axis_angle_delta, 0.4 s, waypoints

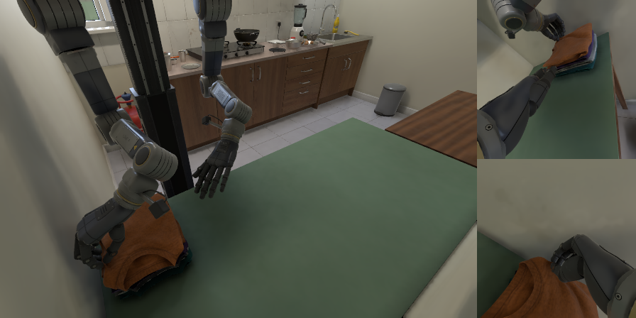R 478 -299 906, 7 -26 -96, 5 -96 27, 0, tips 16 44 121, 21 58 125, 4 58 124, -12 55 122, -28 57 109. L 375 25 874, 14 -18 -97, -55 80 -23, 29, tips 55 -104 74, 27 -143 97, 4 -153 102, -18 -145 97, -40 -123 85. Base. Camera 838 -180 1354, -67 42 -61, 54 84 -2

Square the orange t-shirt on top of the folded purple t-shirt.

right position: 0.4 -0.5 0.3; rotation: -1.00 0.00 0.00 2.4; thumb: 0.0 0.9 -0.4; index: -0.1 -0.8 -0.3; middle: 0.0 -0.3 -0.1; ring: 0.0 0.1 0.0; little: 0.0 0.0 0.0
left gripper: 2.9; thumb: 0.0 0.0 0.0; index: 0.0 0.0 0.0; middle: 0.0 0.0 0.1; ring: 0.0 0.1 0.1; little: 0.0 0.1 0.0
base: 0.0 0.0 0.0
